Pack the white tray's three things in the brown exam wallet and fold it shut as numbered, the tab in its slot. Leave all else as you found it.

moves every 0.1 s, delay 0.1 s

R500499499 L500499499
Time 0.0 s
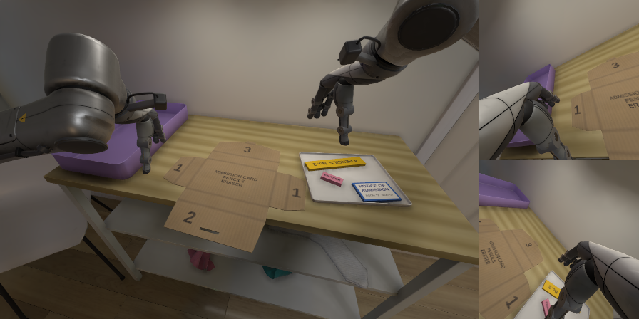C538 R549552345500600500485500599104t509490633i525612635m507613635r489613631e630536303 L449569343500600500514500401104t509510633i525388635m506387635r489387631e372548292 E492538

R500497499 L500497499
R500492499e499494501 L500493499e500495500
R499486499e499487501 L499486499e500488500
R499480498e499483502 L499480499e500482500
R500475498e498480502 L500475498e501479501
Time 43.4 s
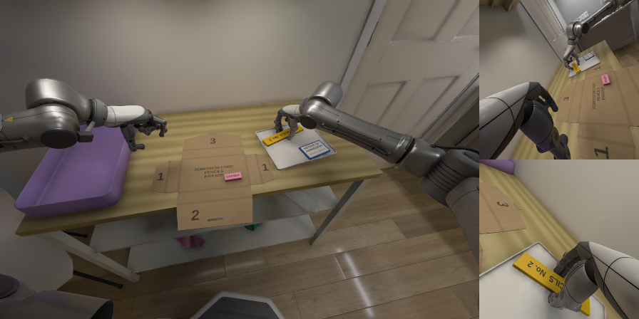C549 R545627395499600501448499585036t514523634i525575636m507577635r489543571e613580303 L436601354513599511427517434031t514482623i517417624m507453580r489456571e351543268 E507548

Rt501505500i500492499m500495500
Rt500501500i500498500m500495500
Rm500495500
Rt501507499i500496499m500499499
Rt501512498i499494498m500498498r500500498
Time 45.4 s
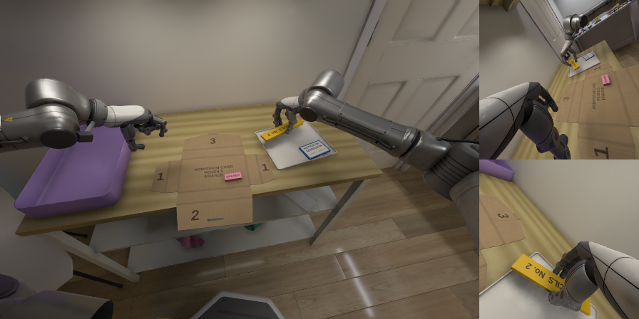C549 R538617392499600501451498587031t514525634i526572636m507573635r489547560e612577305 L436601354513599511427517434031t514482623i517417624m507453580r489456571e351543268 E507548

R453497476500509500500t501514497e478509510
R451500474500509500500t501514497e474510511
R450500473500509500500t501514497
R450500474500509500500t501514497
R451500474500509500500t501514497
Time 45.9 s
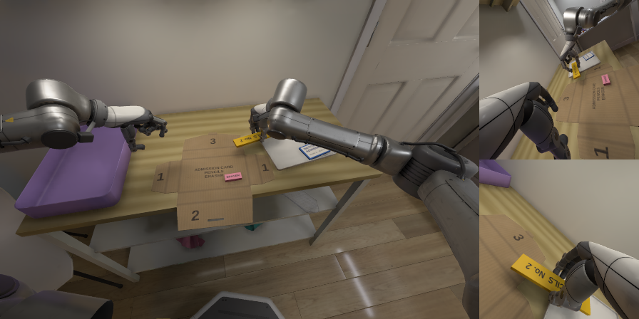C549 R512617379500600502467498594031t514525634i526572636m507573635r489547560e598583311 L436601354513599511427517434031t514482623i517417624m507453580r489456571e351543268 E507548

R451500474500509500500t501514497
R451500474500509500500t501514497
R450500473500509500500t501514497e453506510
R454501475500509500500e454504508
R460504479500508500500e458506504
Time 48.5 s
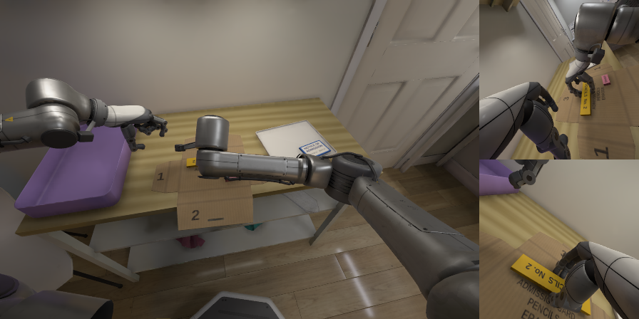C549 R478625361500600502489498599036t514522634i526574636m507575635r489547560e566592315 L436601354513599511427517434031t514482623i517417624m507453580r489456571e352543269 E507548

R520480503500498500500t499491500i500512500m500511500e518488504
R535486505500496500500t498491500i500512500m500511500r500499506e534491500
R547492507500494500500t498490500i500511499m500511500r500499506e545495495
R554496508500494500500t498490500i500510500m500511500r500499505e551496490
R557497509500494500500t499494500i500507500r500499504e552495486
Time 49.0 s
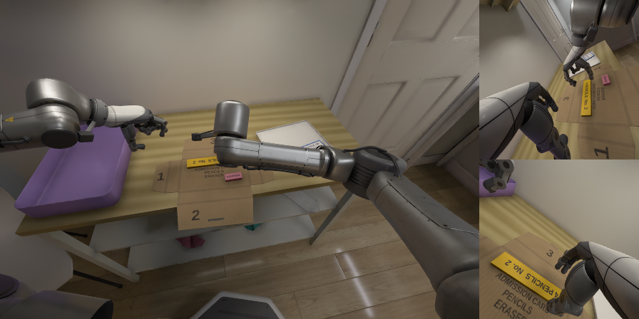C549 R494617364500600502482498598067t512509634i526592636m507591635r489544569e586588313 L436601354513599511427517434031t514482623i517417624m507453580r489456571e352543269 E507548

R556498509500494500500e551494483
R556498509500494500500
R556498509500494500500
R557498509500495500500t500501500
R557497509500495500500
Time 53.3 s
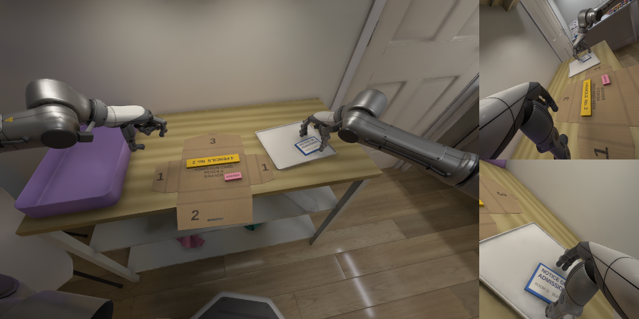C549 R568624381500600502456498590076t511505634i526597636m507597635r489544571e632577286 L436601354513599511427517434031t514482623i517417624m507453580r489456571e351543268 E507548

hold
hold
R500502499500497500500
R499506498500496500500
R499509498500497500500
R500509499
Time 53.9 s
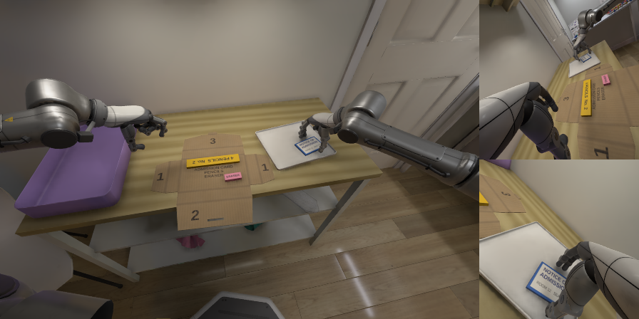C549 R567627381500600501453499588076t511505634i526597636m507597635r489544571e632578286 L436601354513599511427517434031t514482623i517417624m507453580r489456571e351543269 E507548

hold
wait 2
Rt500502500i500499500m500497500
Rt501503500i500497500m500495500
hold
Rt501504500i500497500m500495500
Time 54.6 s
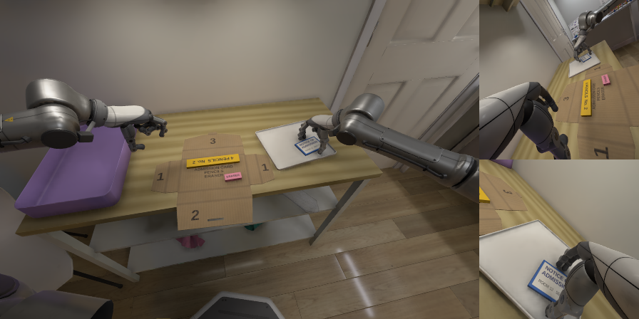C549 R568628381500600501453499588073t511505634i526595636m507594635r489544571e632578286 L436601355513599511427517434031t514482623i517417624m507453580r489456571e351543269 E507548

Ri500497500m500495500
Rt501504500i500497500m500495500
Rt501504500i500496500m500495500
Rt501505500i500496500m500495500
Rt501505500i500496500m500495500
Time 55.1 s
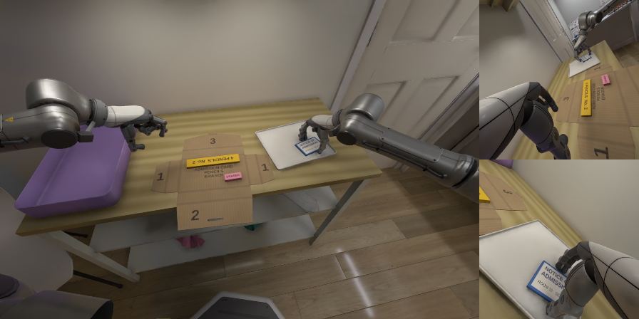C549 R568628381500600501453499588063t512508634i526589636m507586635r489544571e632578286 L436601355513599511427517434031t514482623i517417624m507453580r489456571e351543269 E507548

Rt500501500i500495500m499500500
Ri500495500
Ri500495500
Rt500505500i499498499m500497499r500500499
Rt500506500r500500497
hold
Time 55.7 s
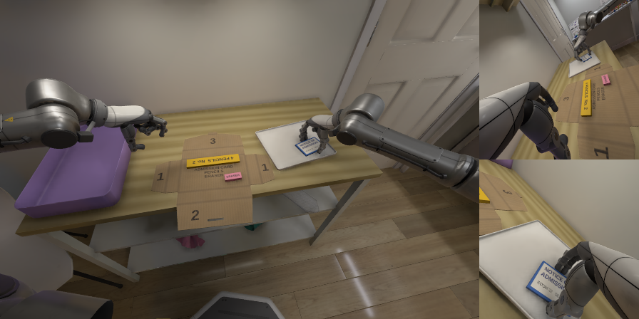C549 R568628381500600501453499588061t512509634i526586635m506586635r489544570e632579286 L436601355513599511427517434031t514482623i517417624m507453580r489456571e351543269 E507548

Rr500500497
Rt500505500r500501497
hold
hold
R500498499
R500495499
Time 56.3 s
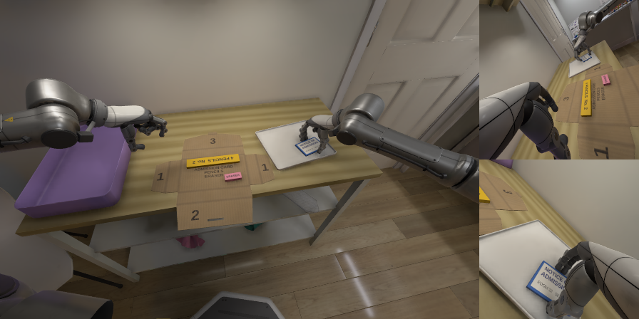C549 R568628381500600501453499588061t512509634i525586635m506586635r489545566e632578286 L436601355513599511427517434031t514482623i517417624m507453580r489456571e351543269 E507548

R500487499
R499479498t500505500i500497500m500497500
R492476495500501500500t500504500i500497500m500497500
R482478492500502500500i500497500r500500499
R468486487500504500500m501499501r500499505e492500510
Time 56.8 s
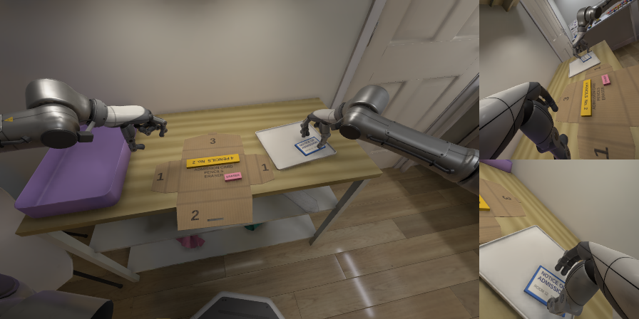C549 R565619380500600501454499589051t513515634i525583635m506582635r489545566e632575288 L436601354513599511427517434031t514482623i517417624m507453580r489456571e351543269 E507548

R470494487t501505500i500496500m501496500
R485498493m500496500r500499505
Rt501505500i500496500m500495500
Rt501504500i500497500m500496500
R501499499t501504500i500497500m500496500
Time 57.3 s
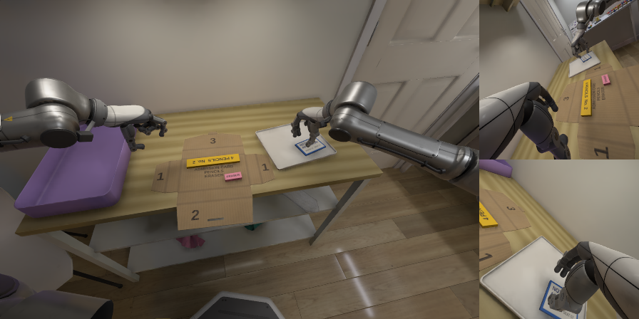C549 R556617376500600501456499590040t514521634i525578635m507577635r489543571e630575290 L436601354513599511427517434031t514482623i517417624m507453580r489456571e351543269 E507548

Rt501504500i500497500m500496500
Rt501504500i500497500m500496500
Rt501504500i500497500m500496500
Rt501504500i500497500m500496500
Rt501504500i500497500m500496500
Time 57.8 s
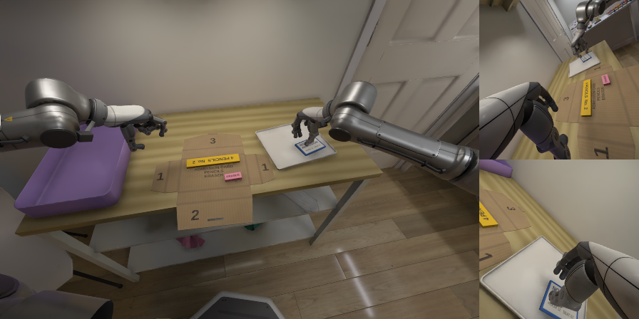C549 R556617376500600501456499590028t515527634i525573635m507570635r489543571e630575290 L436601354513599511427517434031t514482623i517417624m507453580r489456571e351543268 E507548

Rt501504500i500497500m500496500
Rt501504500i500497500m500496500
Rt501504500i500497500m500496500
Ri500497500m500496500
Rt501503500i500497500m500495500
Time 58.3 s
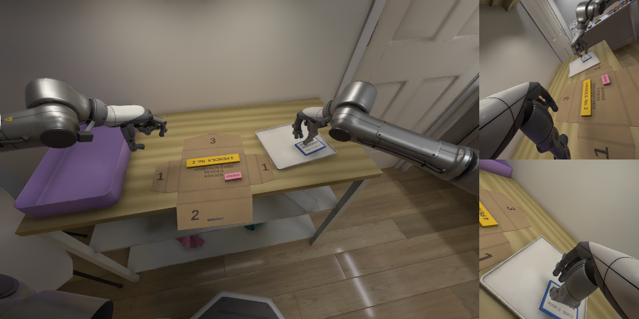C549 R556617376500600501456499590017t516533634i525568635m507564635r489543571e630575290 L436601354513599511427517434031t514482623i517417624m507453580r489456571e351543269 E507548

Rt501503500i500497500m500495500
Rt501504500i500497500m500495500
Ri500496500m500495500
Rt500503500m500496500
Rt500503500i500496500
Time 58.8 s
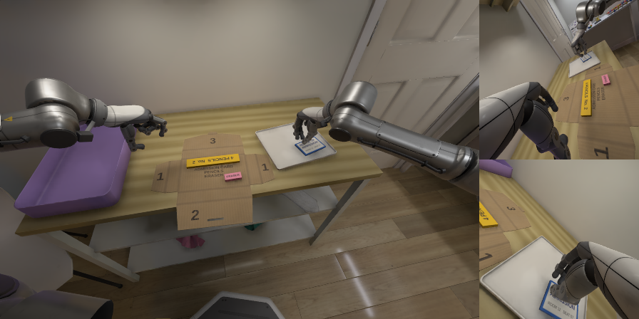C549 R556617376500600501456499590006t516538634i525563635m507556635r489543571e630575290 L436601354513599511427517434031t514482623i517417624m507453580r489456571e351543269 E507548

Rt501503500i500496500
Rt501504500i500496500
Ri500496500
Rt500503500i500496500
Rt500503500
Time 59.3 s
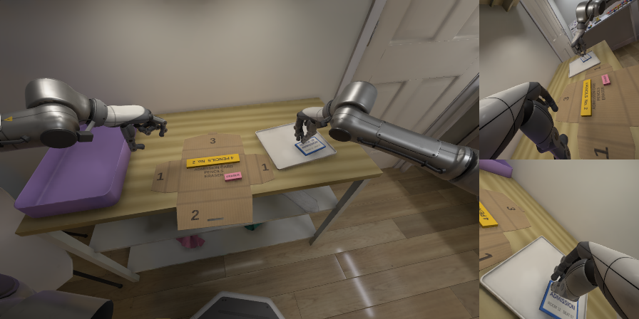C549 R556617376500600501456499590000t517543634i525557635m507555635r489543571e630575290 L436601354513599511427517434031t514482623i517417624m507453580r489456571e351543269 E507548

Ri500499500
Rt500503499i500498499m500498499r500500499
R505501500t499498499i500503500m500503500
R512504503500499500500t497482501i502515502m501520502
R519506506t494467501i502530502m500532502r500500501
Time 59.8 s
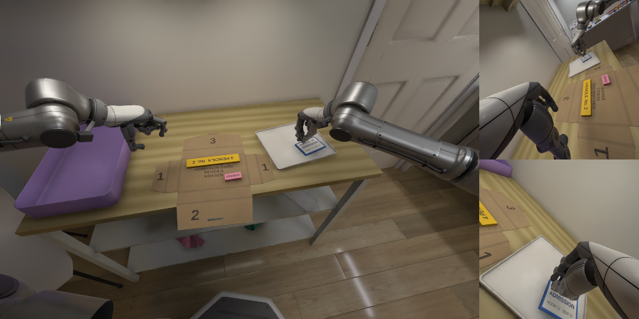C549 R558617377500600501456499590005t517539634i526560636m507561636r489543571e631575289 L436601354513599511427517434031t514482623i517417624m507453580r489456571e351543269 E507548

R523508508501498500500t494466500i500531500m499532500r500500501
R522508507501498500500i498522498m499524498
R518506505i498514498
R511503503500499501500
Ri500504500
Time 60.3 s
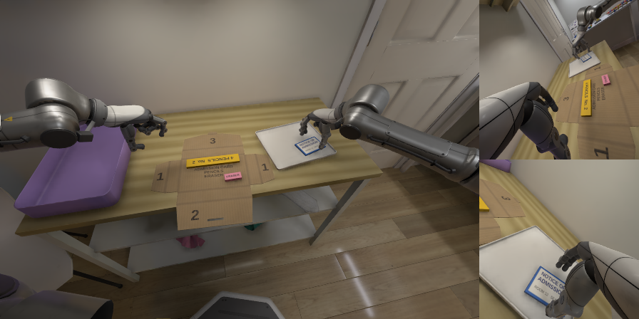C549 R568621380499600502453498588074t511506634i525596635m507597635r489543571e633575286 L436601354513599511427517434031t514482623i517417624m507453580r489456571e351543268 E507548

hold
hold
hold
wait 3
R500505498
R500511498
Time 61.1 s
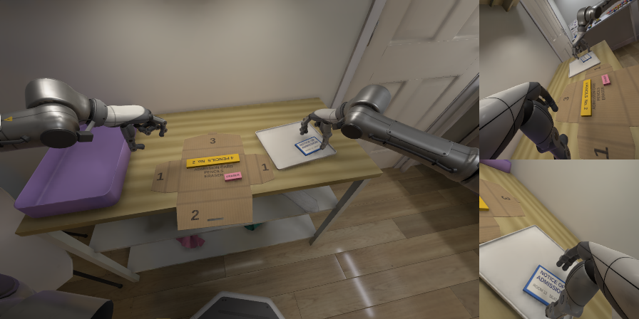C549 R568623380499600502453498588076t511505634i525597635m507597635r489543571e633575286 L436601354513599511427517434031t514482623i517417624m507453580r489456571e351543269 E507548

R500512499
R500510499
hold
R501501499
hold
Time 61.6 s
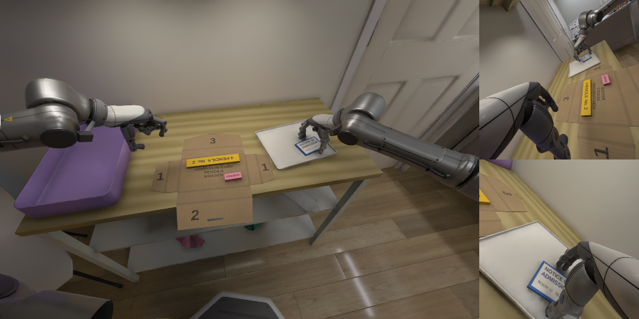C549 R567626380499600502453498588076t511505634i525597635m507597635r489543571e633578286 L436601354513599511427517434031t514482623i517417624m507453580r489456571e351543269 E507548

hold
Rt500501500i500499500m500498500
Rt501504500i500495500m500495500
Rm500495500
Rt501504500i500495500m500495500
Rt501504500i500495500m500495500
Rt501504500i500495500m500495500
Rt501504500i500495500m500495500
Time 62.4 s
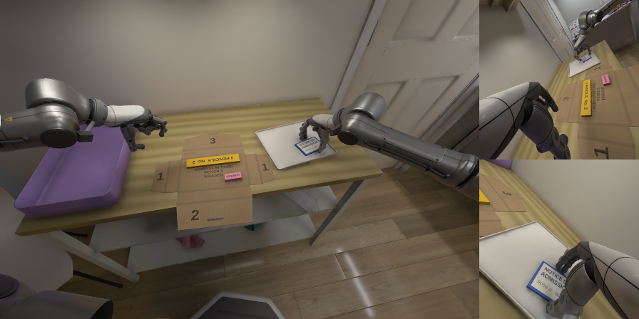C549 R567626380499600502453498588062t512511634i525589635m507589635r489543571e633578286 L436601354513599511427517434031t514482623i517417624m507453580r489456571e351543269 E507548

Rt501504500i500495500m500495500
Rt501504500i500495500m500495500
Rt500501500i500499500m501500500
Rt500505500i500498500m500497500r500500499
Rt501509499i500496499m500496499r500500497
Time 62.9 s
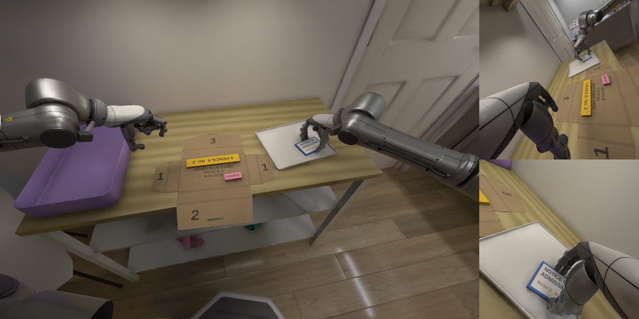C549 R567626380499600502453498588054t513514634i525584636m507585635r489543571e633578286 L436601355513599511427517434031t514482623i517417624m507453580r489456571e351543269 E507548

Rt501509499m500495499
Rt500508499i500496499m500495499r500500497
Rt500506499i500497500r500500497
Rt500506499r500500497
Rt500506499r500500497
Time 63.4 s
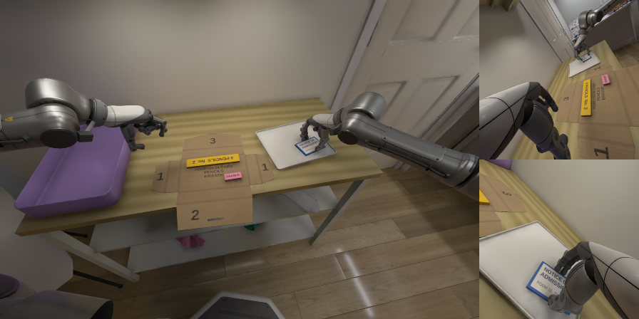C549 R568626380499600502453498588047t513519633i526581635m507584635r489543567e633578286 L436601355513599511427517434031t514482623i517417624m507453580r489456571e351543269 E507548

Rt500506500r500501497
R501499499
R501496499t500506500r500501497
R500487499
R498478498
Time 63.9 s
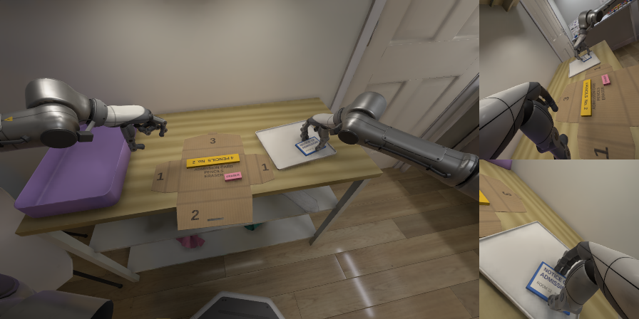C549 R568624380499600502453498588047t513519634i526580635m507583635r489545562e633576286 L436601354513599511427517434031t514482623i517417624m507453580r489456571e351543268 E507548

R491476495500501500500t500506499r500501499
R481478491500502500500
R468486487500503500500
R458494483500505500500t500506499r500501499
R453499480500506500500
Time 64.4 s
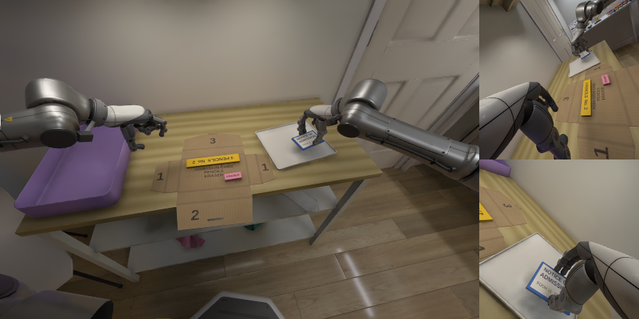C549 R557616376499600502457498590047t513519634i526580635m507583635r489546561e630576290 L436601354513599511427517434031t514482623i517417624m507453580r489456571e351543269 E507548

R451500479500505500500e477513518
R451500479500505500500e474512520
R451500479500505500500
R451501479500505500500
R451500479500505500500
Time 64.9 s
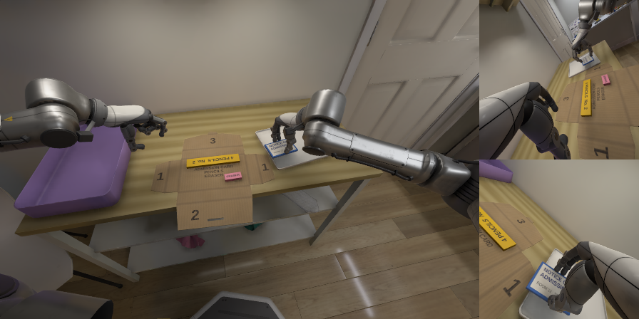C549 R531616365500600502466498594047t513519634i526580635m507583635r489546560e615583300 L436601354513599511427517434031t514482623i517417624m507453580r489456571e351543269 E507548

R451500479500505500500
R451500479500505500500
R451500479500505500500e456508519
R451500479500505500500e453506518
R452500480500505500500e451507515
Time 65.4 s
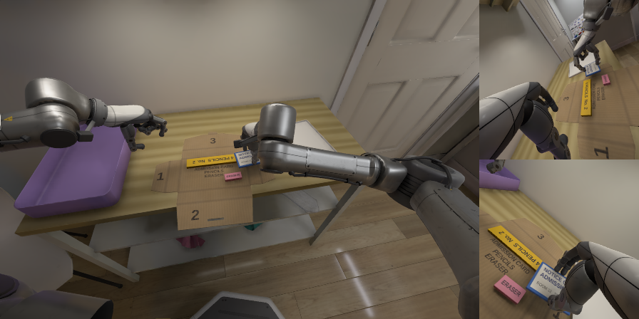C549 R502616354500600502477498597047t513519634i526580635m507583635r489546560e592589310 L436601354513599511427517434031t514482623i517417624m507453580r489456571e351543269 E507548

R452500480500505500500e449507512
R452500479500505500500e448505510
R452501479500505500500e450496511
R457503481500505501500e459483513
R466507485500504501500e470477512
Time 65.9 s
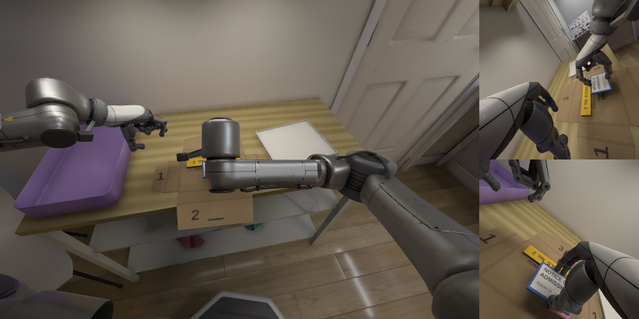C549 R478617344500600502485498599047t513519634i526580635m507583635r489546560e567588317 L436601354513599511427517434031t514482623i517417624m507453580r489456571e352543269 E507548

R481512491e484479509
R494514496e496485506
R501509499e501494502
R501502499e500499500
R501499499500500500500e499499500
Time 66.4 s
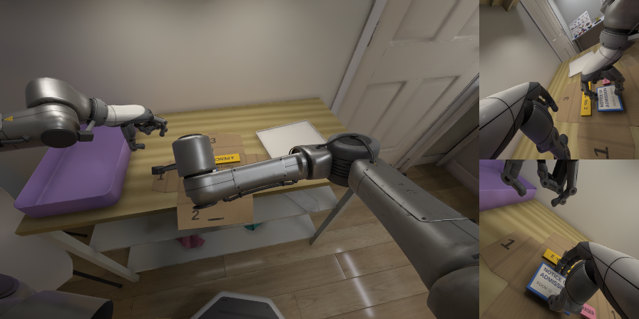C549 R471623341500600502488498599047t513519634i526580635m507583635r489546560e563582319 L436601354513599511427517434031t514482623i517417624m507453580r489456571e352543269 E507548

hold
hold
R501503499
R501508499
R501509499
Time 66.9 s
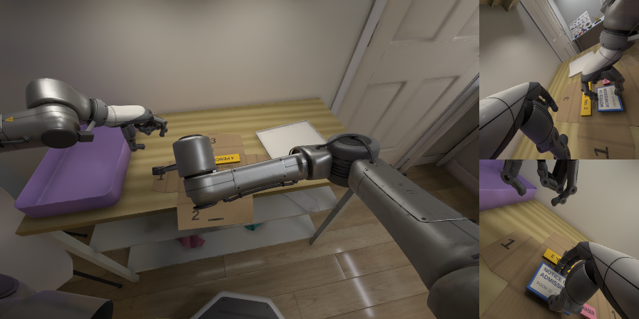C549 R471624341500600502488498599047t513519634i526580635m507583635r489546560e563583319 L436601354513599511427517434031t514482623i517417624m507453580r489456571e352543269 E507548

R501507499
hold
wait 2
Rt500505500i500499500m500497500r500500501
R500499499t499498500i500505500m500503500r500498505
Rt498492500i500511500m500509500r500497507
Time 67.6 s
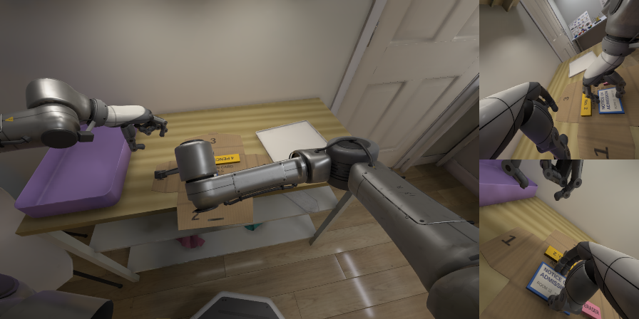C549 R471627341500600502488498599047t513519634i526581635m507583635r489546562e563584319 L436601355513599511427517434031t514482623i517417624m507453580r489456571e352543269 E507548

R501498499t498489500i500513500m500511500r500499506
R501495499t498489500r500499506
R501492499t499494500r500500505
R501487499t500499500e499490504
R501484499r500500501e499483506
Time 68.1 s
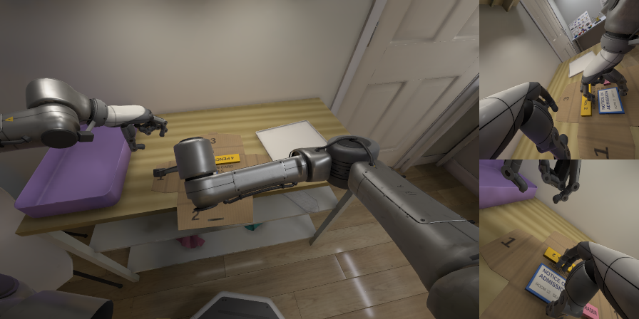C549 R471623341500600502488498599071t511507634i526594635m507594635r489544571e563582319 L436601354513599511427517434031t514482623i517417624m507453580r489456571e352543269 E507548

R501488499e499486505
hold
hold
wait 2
Rt500498500i499503501m499494499
Rt499493501i496509501m498476489
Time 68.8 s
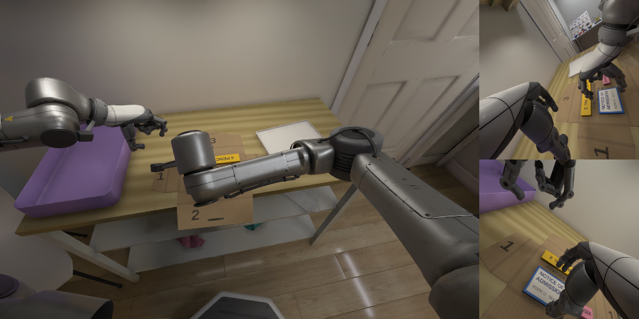C549 R471621341500600502488498599070t512508634i526594635m507594635r489544571e563578321 L436601354513599511427517434031t514482623i517417624m507453580r489456571e352543269 E507548

Rt498487500i493514500m499461470
Rt498485499i493513499m500462457
Ri495508498m503479459
Rt499495499
hold
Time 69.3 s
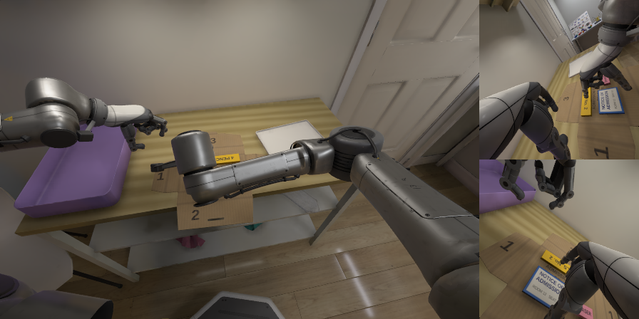C549 R471621341500600502488498599072t509491633i517610635m507547586r489544571e563578321 L436601354513599511427517434031t514482623i517417624m507453580r489456571e352543269 E507548

Rm500500497
R501499500500499500500t500502501i499500500
R507498508501495500500t501505501i500496500
R514498518502489501500t502509501i500493500 L502500498
R519498525502484501500t502510501i500491500 L505505494500498500500
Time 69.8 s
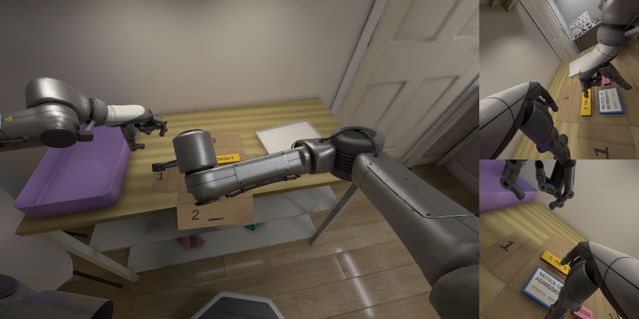C549 R474620345500600503480497598065t509494634i517604636m507547580r489544571e569577321 L436601354513599511427517434031t514482623i517417624m507453580r489456571e352543269 E507548

R522498530503482501500t501507500i500491500e539488498 L508511489500497500500
R522499532503481502500i500490497e539488496 L510515484500496500500
R521500532503481502500t501502498i500489493e536489495 L512516483500496500500
R520502532502480502500t501505499i500490490 L512517483500495500500
R518503533502480503500t502508496i500496495 L512517483500495500500
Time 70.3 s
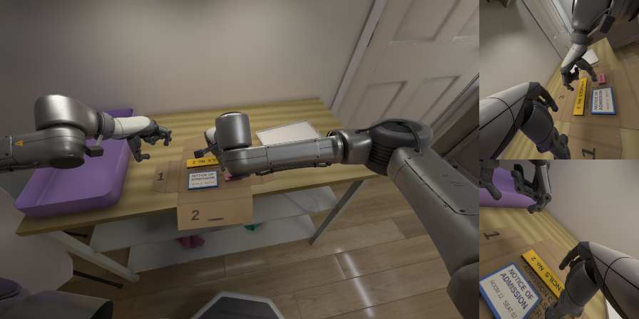C549 R483621361497600507451493587048t511503634i517588631m507547580r489544571e587570319 L440608348512599512431517430031t514482623i517417624m507453580r489456571e351552267 E507548

R517503534502481503500t502510493i499497496 L512517483501496500500
R517503532502482503500t502509491 L512516484501496500500e502527499
R514503527502484503500t501505495i500499498 L512513487500496500500e503492511
R512502523502487503500t501503497 L509511488500497501500e503463518
R511502521501488502500t500505501i501493498m500500499r500500499 L506509489500497500500e504462516
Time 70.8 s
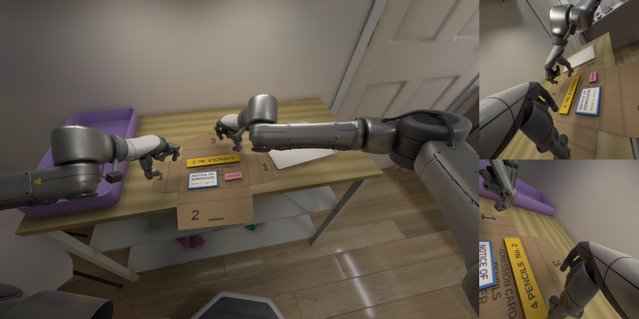C549 R490623377491599508426488566033t514516625i516584625m507547580r489544571e594564318 L446616341511598513437517424031t514482623i517417624m507453580r489456571e351553270 E507548

R512502522501487502500t500499500i500499500m500499500r500499500 L506511487500497500500e506474516
R513503527502484502500t500501500i500499500m500499500r500500501 L508514485500496500500e508482520
R514502529502484502500t500500498i499504501m500500501r500500501 L509514485500496500500e508487521
R512500524502487502500i500502500 L509512487499497499500e508491519
R507500513502491501500 L506508490e506494513
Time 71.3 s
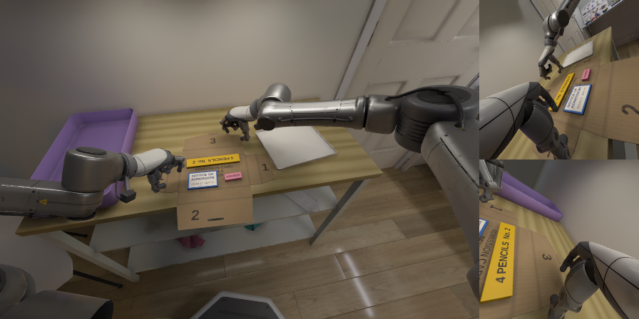C549 R497625391485599507412484544030t514518624i516583624m507547580r489543572e589555321 L450623334510598515442518420031t514482623i517417624m507453580r489456571e355544278 E507548

R503500504 L503504494
hold
R501499498500500500500
R501499498
hold
